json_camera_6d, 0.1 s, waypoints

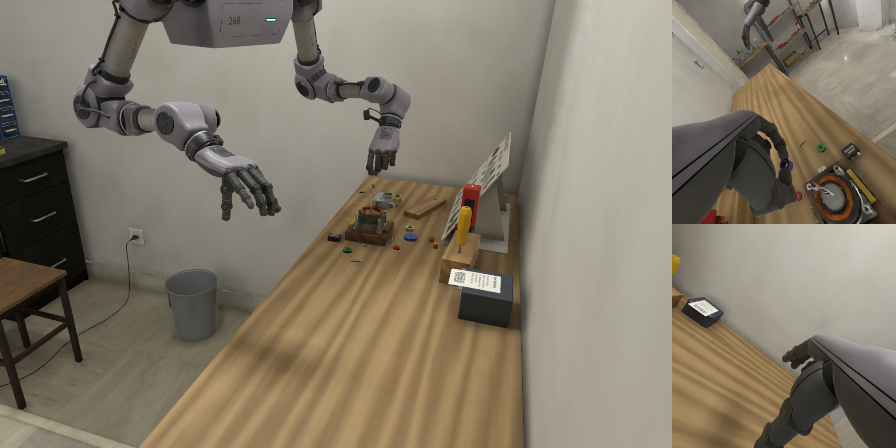R -166 -24 946, 22 96 15, 85 -11 -51, 96, tips 15 -12 123, 26 105 124, 5 106 125, -16 106 122, -40 102 103. L 116 -141 1421, -3 91 41, 33 -38 86, 3, tips 15 -33 108, 22 -58 109, 5 -44 66, -12 -41 59, -27 -39 54. Base. Camera 658, 3 -91 -41
{"right": {"position": [-0.166, -0.024, 0.946], "rotation": [0.478, -0.240, 0.845, 0.851, -0.109, -0.513], "gripper": 0.096, "thumb": [0.015, -0.012, 0.123], "index": [0.026, 0.105, 0.124], "middle": [0.005, 0.106, 0.125], "ring": [-0.016, 0.106, 0.122], "little": [-0.040, 0.102, 0.103]}, "left": {"position": [0.116, -0.141, 1.421], "rotation": [-0.943, -0.161, 0.291, 0.332, -0.383, 0.862], "gripper": 0.003, "thumb": [0.015, -0.033, 0.108], "index": [0.022, -0.058, 0.109], "middle": [0.005, -0.044, 0.066], "ring": [-0.012, -0.041, 0.059], "little": [-0.027, -0.039, 0.054]}, "base": [0.000, 0.000, 0.000]}

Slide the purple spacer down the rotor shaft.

{"right": {"position": [-0.168, -0.024, 0.944], "rotation": [0.479, -0.245, 0.843, 0.849, -0.114, -0.516], "gripper": 0.096, "thumb": [0.015, -0.012, 0.123], "index": [0.026, 0.105, 0.124], "middle": [0.005, 0.106, 0.125], "ring": [-0.016, 0.106, 0.122], "little": [-0.040, 0.102, 0.103]}, "left": {"position": [0.114, -0.139, 1.419], "rotation": [-0.943, -0.168, 0.287, 0.330, -0.380, 0.864], "gripper": 0.000, "thumb": [0.016, -0.036, 0.107], "index": [0.022, -0.054, 0.107], "middle": [0.005, -0.044, 0.066], "ring": [-0.011, -0.041, 0.060], "little": [-0.027, -0.038, 0.055]}, "base": [-0.001, 0.010, 0.018]}
